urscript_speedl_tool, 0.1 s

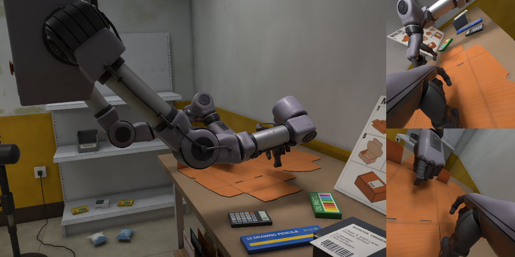R 248 337 996, 0 100 8, 4 -8 100, 34, tips 16 13 111, 24 80 112, 5 44 75, -11 40 67, -27 37 60. L 90 350 1090, 0 100 0, -72 0 69, 34, tips 15 -13 111, 24 -79 112, 5 -44 75, -11 -40 66, -27 -37 60. Base. Camera 387, -1 21 98, 100 5 0

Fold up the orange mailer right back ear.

speedl(in_tool([-0.192, -0.002, 0.039, -0.33, -0.07, 0.36]), a=5) # right
rq_move(165) # right
set_thumb([0.000, 0.000, 0.000]) # right
set_index([0.000, 0.000, 0.000]) # right
set_middle([0.000, 0.000, 0.000]) # right
set_ring([0.000, 0.000, 0.000]) # right
set_little([0.000, 0.000, 0.000]) # right
speedl(in_tool([-0.029, -0.017, 0.093, 0.02, 0.05, 0.15]), a=5) # left
rq_move(165) # left
set_thumb([0.000, 0.000, 0.000]) # left
set_index([0.000, 0.000, 0.000]) # left
set_middle([0.000, 0.000, 0.000]) # left
set_ring([0.000, 0.000, 0.000]) # left
set_little([0.000, 0.000, 0.000]) # left
set_base([0.000, 0.000, 0.00])
